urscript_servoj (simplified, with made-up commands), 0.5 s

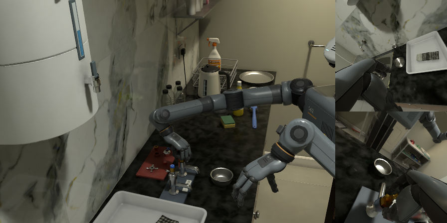R joints 71 39 -53 42 107 -108 -115, 625 -247 967, 1 2 -100, -71 71 1, 17, tips 17 22 123, 25 68 125, 6 44 75, -13 41 66. L joints 32 74 0 126 71 -97 43, 524 308 1207, 0 0 -100, -100 0 0, 96, tips 17 13 122, 29 -106 123, 6 -107 125, -18 -107 121. Torso joints 684. Base. Camera 892 1051 1895, -15 -88 -46, -98 19 -5
right: servoj([1.2403, 0.6755, -0.9241, 0.7395, 1.8642, -1.8916, -2.0038])
right: rq_move(209)
right: set_thumb([0.017, 0.022, 0.123])
right: set_index([0.025, 0.068, 0.125])
right: set_middle([0.006, 0.044, 0.075])
right: set_ring([-0.013, 0.041, 0.066])
left: servoj([0.5663, 1.3000, 0.0069, 2.1979, 1.2469, -1.6871, 0.7505])
left: rq_move(0)
left: set_thumb([0.017, 0.013, 0.122])
left: set_index([0.029, -0.106, 0.123])
left: set_middle([0.006, -0.107, 0.125])
left: set_ring([-0.018, -0.107, 0.121])
set_torso([0.684])
set_base([0.000, 0.000, 0.0000])

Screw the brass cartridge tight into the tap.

right: servoj([1.0498, 0.9453, -0.8472, 1.1746, 1.9475, -1.4909, -1.3585])
right: rq_move(255)
right: set_thumb([0.018, 0.040, 0.119])
right: set_index([0.024, 0.049, 0.119])
right: set_middle([0.006, 0.044, 0.071])
right: set_ring([-0.013, 0.041, 0.064])
left: servoj([0.5720, 1.3003, 0.0060, 2.1948, 1.2499, -1.6895, 0.7498])
set_torso([0.683])
set_base([0.000, 0.000, -0.0004])
